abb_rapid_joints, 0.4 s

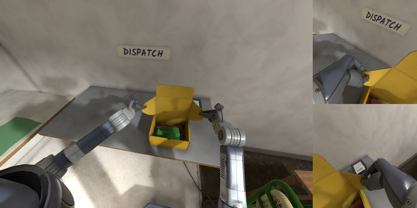R joints 4 15 -5 109 2 -61 67, 587 -163 222, 58 58 -57, 71 -71 0, 0, tips 15 39 124, 16 52 126, 7 45 65, -10 42 57, -22 41 52. L joints 60 49 -87 108 8 -57 115, 589 173 222, 59 -57 -57, -69 -72 0, 0, tips 15 -39 124, 16 -53 126, 7 -44 64, -10 -42 57, -21 -41 52. Torso joints 618. Base. Head 10 42. Camera 116 15 686, 73 13 -67, 17 -98 0
T_ROB_R: MoveAbsJ [4.4,15.5,-5.4,108.7,2.2,-61.0,66.7], vmax, fine, tool0;
T_ROB_R: g_MoveTo 0.0;
T_ROB_R: Set_thumb [14.9,38.7,124.3];
T_ROB_R: Set_index [16.5,52.1,125.8];
T_ROB_R: Set_middle [6.6,45.1,64.6];
T_ROB_R: Set_ring [-10.4,42.0,57.2];
T_ROB_R: Set_little [-21.6,40.9,51.9];
T_ROB_L: MoveAbsJ [60.5,49.4,-86.5,108.4,8.3,-56.9,115.4], vmax, fine, tool0;
T_ROB_L: g_MoveTo 0.0;
T_ROB_L: Set_thumb [15.4,-39.0,123.6];
T_ROB_L: Set_index [16.4,-52.9,125.7];
T_ROB_L: Set_middle [6.7,-44.5,64.3];
T_ROB_L: Set_ring [-10.0,-42.4,57.4];
T_ROB_L: Set_little [-21.5,-40.7,52.3];
Set_torso [617.9];
Set_base [0.0,0.0,0.0];
Set_head [10.0,42.1];

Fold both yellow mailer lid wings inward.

T_ROB_R: MoveAbsJ [1.6,12.4,-6.2,110.5,-4.1,-58.3,74.1], vmax, fine, tool0;
T_ROB_R: g_MoveTo 0.6;
T_ROB_R: Set_thumb [17.6,45.8,122.3];
T_ROB_R: Set_index [17.5,43.9,122.7];
T_ROB_R: Set_middle [6.6,44.3,65.1];
T_ROB_R: Set_ring [-10.1,41.8,57.3];
T_ROB_R: Set_little [-20.9,41.1,52.7];
T_ROB_L: MoveAbsJ [59.8,45.5,-87.9,110.5,0.7,-59.6,119.9], vmax, fine, tool0;
T_ROB_L: Set_thumb [17.6,-43.7,122.2];
T_ROB_L: Set_index [17.4,-44.8,122.9];
T_ROB_L: Set_ring [-10.3,-41.8,57.6];
T_ROB_L: Set_little [-21.0,-40.4,52.8];
Set_torso [619.1];
Set_base [0.1,0.2,0.0];
